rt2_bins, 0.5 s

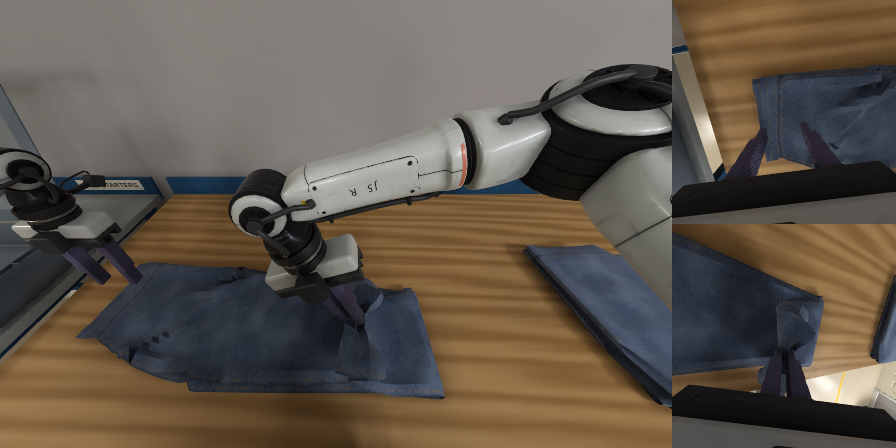R 353 -29 126, -3 -42 -91, -4 -91 42, 8. L 458 482 94, -1 0 -100, 0 -100 0, 61. Base. Head 0 40. Camera 155 0 504, 76 0 -64, 0 -100 0

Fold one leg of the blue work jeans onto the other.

0 129 149 103 123 128 127 247 128 128 128 128 128 128 133 128 128 128 128 128
